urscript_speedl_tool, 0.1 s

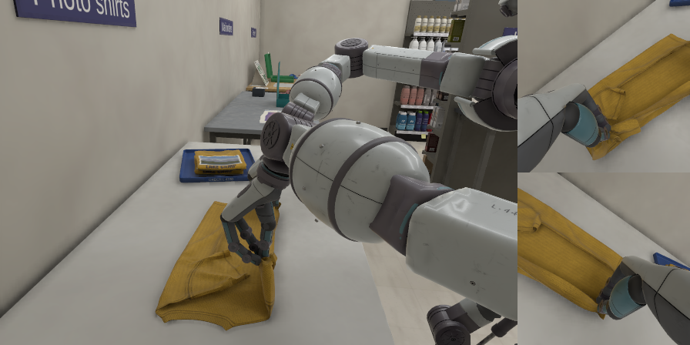R 49 450 943, 25 97 -3, -96 25 14, 0, tips 20 47 154, 29 59 154, 7 60 154. L 10 404 610, 26 96 -4, 95 -27 -13, 0, tips 20 -48 153, 29 -59 154, 5 -61 155. Base. Camera 494, 1 36 93, 100 -3 0

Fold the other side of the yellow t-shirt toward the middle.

speedl(in_tool([-0.001, 0.013, -0.006, 0.10, 0.01, 0.00]), a=5) # right
rq_move(255) # right
set_thumb([0.000, 0.000, 0.000]) # right
set_index([0.000, 0.000, 0.000]) # right
set_middle([0.000, 0.000, 0.000]) # right
speedl(in_tool([0.000, -0.038, -0.010, -0.10, 0.01, -0.04]), a=5) # left
rq_move(255) # left
set_thumb([0.000, 0.000, 0.000]) # left
set_index([0.000, 0.000, 0.000]) # left
set_middle([0.000, 0.000, 0.000]) # left
set_base([0.000, 0.000, 0.00])
